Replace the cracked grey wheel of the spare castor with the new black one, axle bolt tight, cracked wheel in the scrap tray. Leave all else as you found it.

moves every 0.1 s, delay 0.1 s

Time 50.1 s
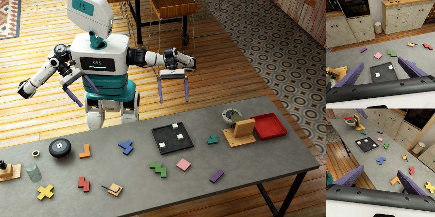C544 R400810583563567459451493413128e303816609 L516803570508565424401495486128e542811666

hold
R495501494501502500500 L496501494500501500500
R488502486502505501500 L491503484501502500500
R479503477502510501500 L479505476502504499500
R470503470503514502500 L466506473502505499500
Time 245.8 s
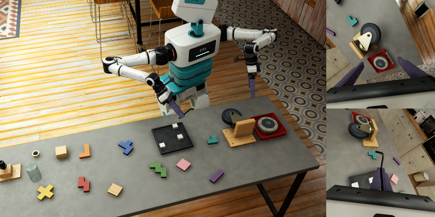C544 R527830570562568461480466408005e423791639 L631820609514594469510530595128e666773689

R451501513521513496500e495504536 L515499508490470509500
R449501505521513496500e497504526 L515499508489470510500
R449502502521514497500e498500518 L515499507489470510500
R448502501521514498500e500497512 L515498507489471511500
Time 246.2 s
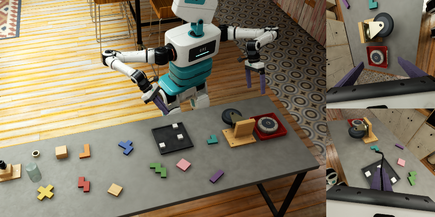C544 R502830576561573471457500410005e420792659 L639819613518590460457544579128e671776700

R447502501520514498500 L515498508488472511500
R448502501520515499500 L516499508488472512500
R448502501520515500500 L515499508488472513500
R447502500520515500500 L515498508488472513500
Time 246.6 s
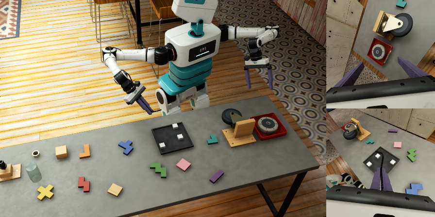C544 R479830576559578480439527426005e420789662 L646819616521586453421543543128e675780709

R447502501520516500500e501490491 L515498507487472513500
R448502501520516501500e501491489 L515499507487473514500e505508523
R448501501520516502500e501490485 L516498508486474515500e503506524
R447501501520516503500e502489481 L516498508486475515500e502506523
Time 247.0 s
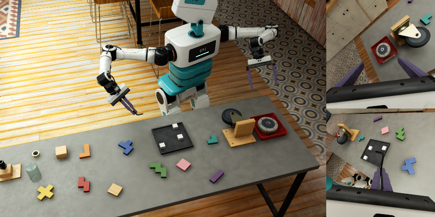C544 R456830577556582489424546454005e421784658 L653818620525580445404528498128e677783719

R448502501519517503500 L514499507488477514500
R449502501519517503500 L511499506489481513500
R453502501517515504500 L508499505492486510500
R459502500515512504500 L506499503495491506500
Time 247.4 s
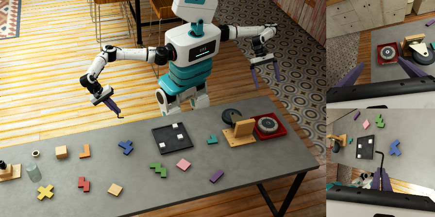C544 R436830577554584497416553484005e422781651 L658817622527575440406507467128e677785725

R470502500511509503500e507492477
R482502501508506503500e505493484
R491502501504503502500e503496493 L500500500500500500500
Re501499498
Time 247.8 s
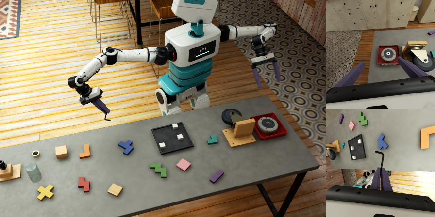C544 R422830578551586504414550505005e424778641 L659817623528574439409500459128e677786727

hold
hold
hold
hold
B500500502
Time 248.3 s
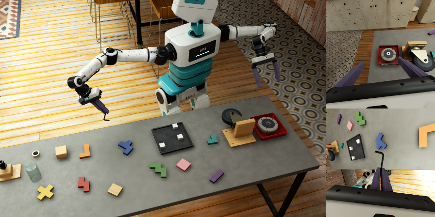C544 R422830578550586504414550506005e424778641 L659817623528574439409500459128e677786727

B500500507
B500500513
B499500520
R501500500 L501500501 B499500527
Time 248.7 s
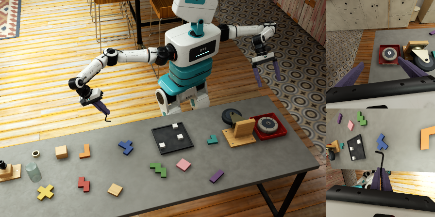C544 R425830574550586506413550504005e427778636 L662817626529574440410500456128e676786732

B499500534
B499500541
B498500547
R501500500 B498500552
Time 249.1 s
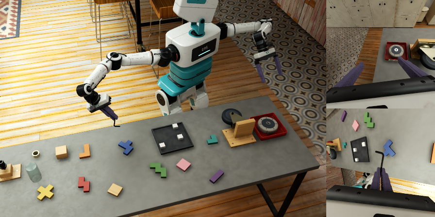C544 R438831564549586510413550496005e432778627 L668817639535574443415500448128e673786744

L500500501 B498500557
B498500562
R501499499 B498500567
B498500570
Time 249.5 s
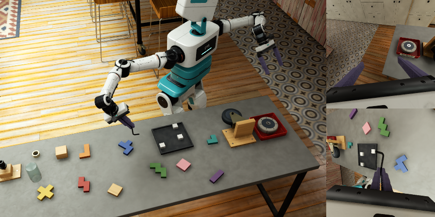C544 R467831547546586520416550478005e452778605 L678817666546574451427500432128e660786774

B498500574
B498499577
L500500501 B498499579
R500500500500500500500 L500500501500499500500 B497500581
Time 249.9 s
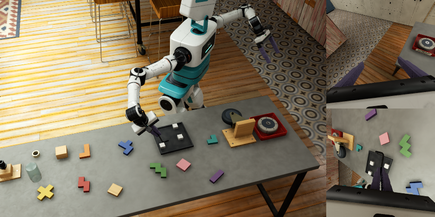C544 R500830536541586529422550462005e470778591 L682817695555574461442500419128e645786794

B497500582
B497500583
B498500583
B498500582
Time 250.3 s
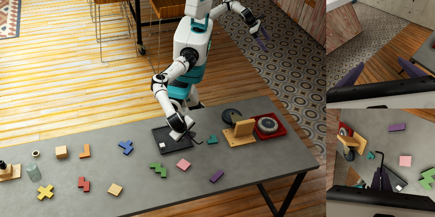C544 R543830532532586538434550444005e500778577 L679817731563574476465500406128e618786818

B498500580
B497500578
B497500576
B498500574
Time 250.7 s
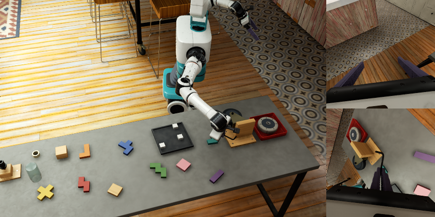C544 R589830539520586546452550428005e539778572 L665817769567574495492500400128e579786836

B498500570
B498499565
R499500499 L500500499 B498499561
B498500556
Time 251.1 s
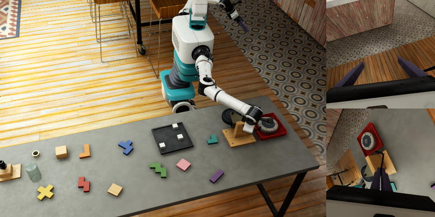C544 R619830552511587549467550420005e560778573 L650817792567574507511500401128e557786841

B498500551
B499500545
B499500539
R500500499 L501500499 B499500532
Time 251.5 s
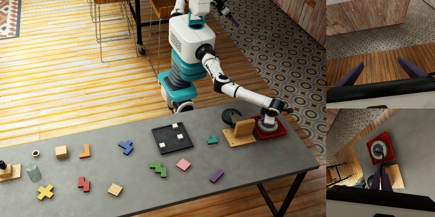C544 R641830566504586550480550416005e580778578 L635817808565574518526500404128e535786842

B499500526
R499500499 B500500519
B500500512
R499500499 L501500500500501500500
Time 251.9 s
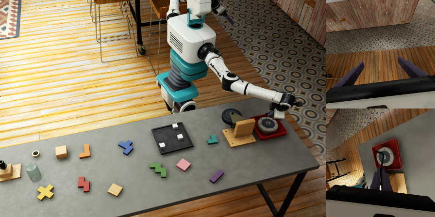C544 R652830575499586550487550414005e590778582 L626817816563574523534500406128e524786841

hold
hold
hold
hold
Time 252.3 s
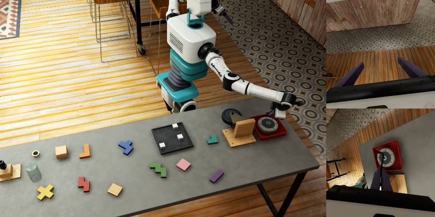C544 R653830576499586550487550414005e591778583 L625817816563574523534500406128e522786841

B497500499
B492500498
B486500497
B480500496
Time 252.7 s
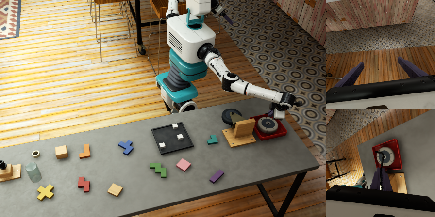C544 R649830574499586550487550414005e587778581 L623817814563574523534500406128e520786840

B474500494
B469500493
B464500492
B458501491
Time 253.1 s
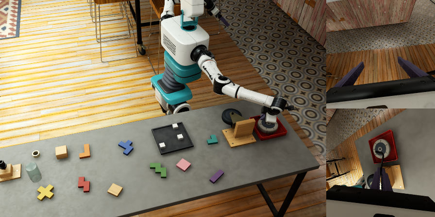C544 R637830566500586550486550414005e577778576 L615817807564574522532500405128e514786836

B453501489
B449501488
B446500488
B442500487
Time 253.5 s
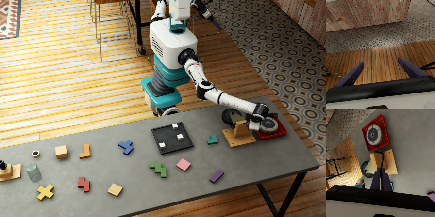C544 R610830551502586550482550415005e548778562 L597817793564574519528500404128e496786825

B438501486
B435501485
B433501485
B431501484
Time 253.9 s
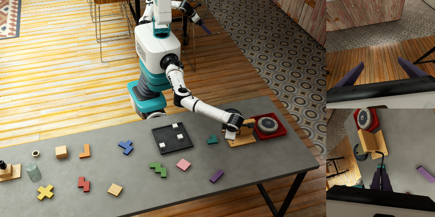C544 R577830535505586550478550416005e516778549 L575817778565574516524500403128e476786813

B429501484
B428501484
B428501484
B428501483
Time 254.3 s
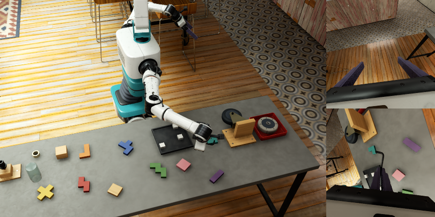C544 R545830521507586550475550417005e489778539 L554817763566574513520500402128e459786805

B428501483
B429501484
B431501484
B433501485
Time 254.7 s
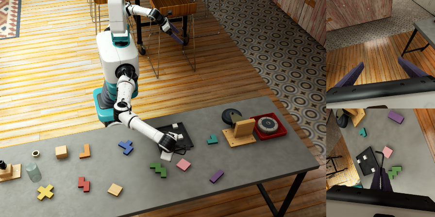C544 R507830506509586549471550418005e452778527 L528817748566574510515500401128e436786794

B435501485
B438501486
B441501487
B445501488
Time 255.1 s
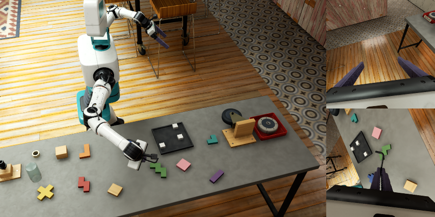C544 R473830495512586549467550420005e418778518 L505817735567574507510500401128e414786786

B449501488
B454500489
B459500490
B463500492
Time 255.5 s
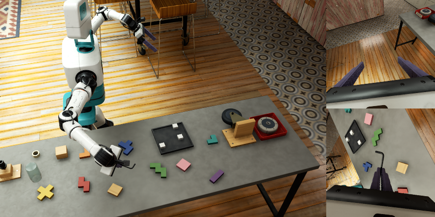C544 R446830487513586549464550421005e391778512 L486817726567574505507500400128e397786780

B468500493
B474500494
B480500495
B486500497
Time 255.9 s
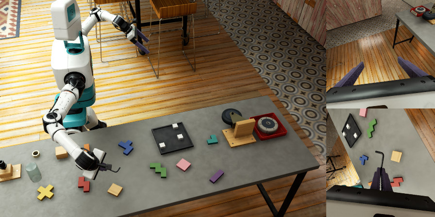C544 R430830483514586548463550422005e374778509 L475817721567574503505500400128e386786776

B492500498
hold
hold
R501509500
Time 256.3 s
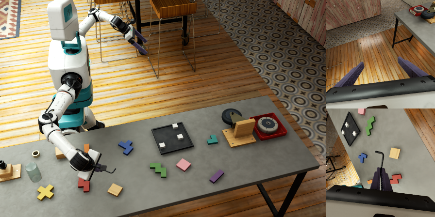C544 R426830482515586548462550422005e369778508 L473817720567574503504500400128e383786775

R501520499
R501529498
R501536498500501500500
R501539497
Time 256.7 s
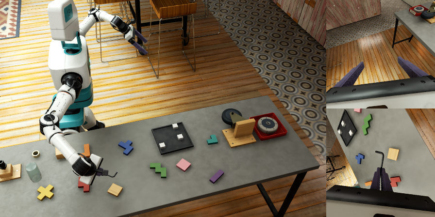C544 R427840482514586549462550422005e370780508 L473817720567574503504500400128e383786775

R501538497
R501535497
R501530498499501500500
R501521499
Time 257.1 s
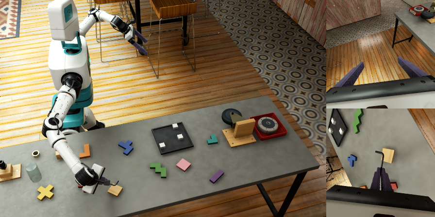C544 R427857481515586549461550423005e372784507 L473817720567574503504500400128e383786775

R500513499
R500507499
hold
hold
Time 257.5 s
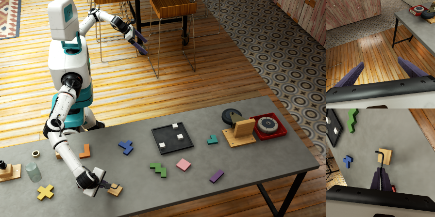C544 R428862481515586548461550423005e374785507 L473817720567574503504500400128e383786775

hold
hold
R499505500
R499510500
R500514500501500500500
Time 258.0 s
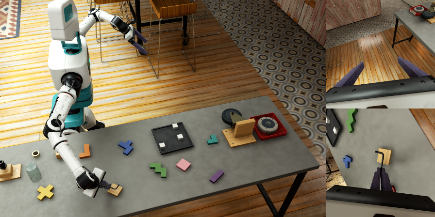C544 R427863481515586548461550423005e374785507 L473817720567574503504500400128e383786775

R499515500
R499512500
R500508500
R500505500
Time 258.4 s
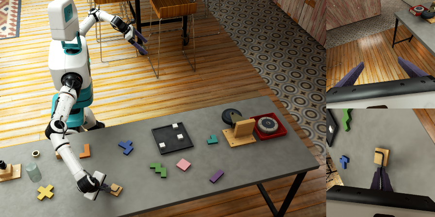C544 R427869481515586549461551423005e376787506 L473817720567574503504500400128e383786775

R500503500
hold
hold
hold
R500499500500500501511
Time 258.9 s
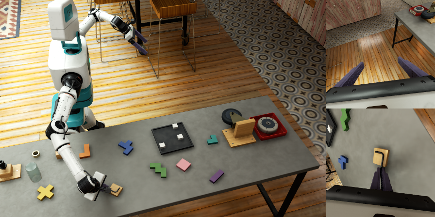C544 R427870481515586549461550423005e377788506 L473817720567574503504500400128e383786775

hold
R500500500500500500500
hold
hold
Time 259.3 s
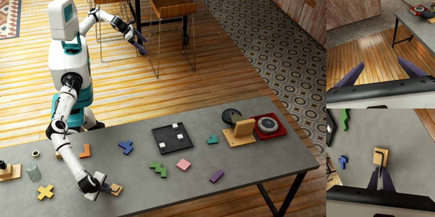C544 R427870481515586549461550423016e377788506 L473817720567574503504500400128e383786775

hold
R500498499
R499494496
R498489493
R497484491
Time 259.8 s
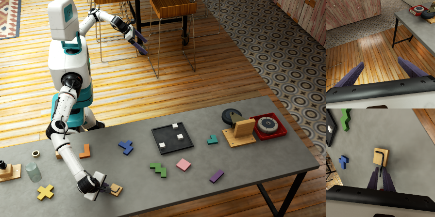C544 R427869480515586549461550423016e377788506 L473817720567574503504500400128e383786775

R496480493500500500540
R495476496500500500540
R493469504500500500540e481492501
R491461516500500500540
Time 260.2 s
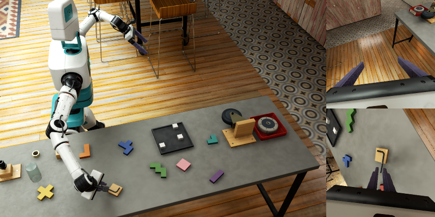C544 R425858477515586548460550423016e373785507 L473817720567574503504500400128e383786775

R489457523500500500538
R489456525
R490459523
R491463521
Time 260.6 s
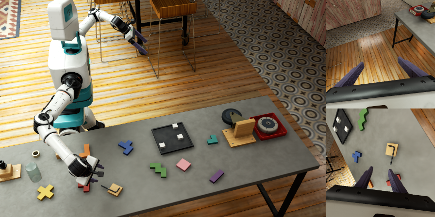C544 R420840487515587547460549422060e358776510 L473817720567574503504500400128e383786775

R493471517
R495480512
R498489507
R500495503
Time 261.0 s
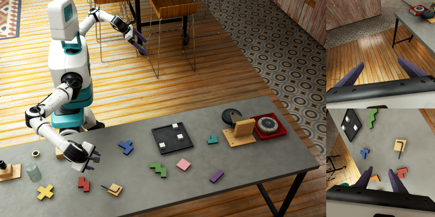C544 R418829493515587548460549422060e354772513 L473817720567574503504500400128e383786775

hold
hold
R500501500
hold
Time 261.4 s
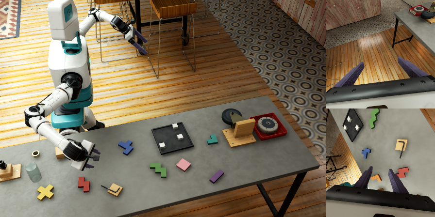C544 R418827493515586548460550423060e353772513 L473817720567574503504500400128e383786775

hold
hold
hold
hold
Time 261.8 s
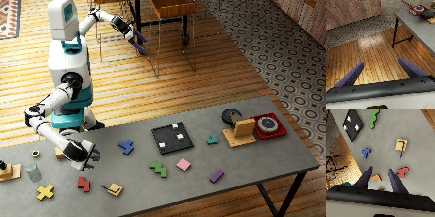C544 R418828493515586548460550423060e353772513 L473817720567574503504500400128e383786775

hold
hold
hold
hold
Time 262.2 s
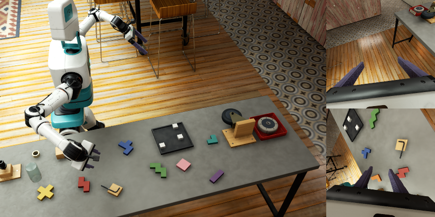C544 R418828493515586548460550423060e354772513 L473817720567574503504500400128e383786775

done
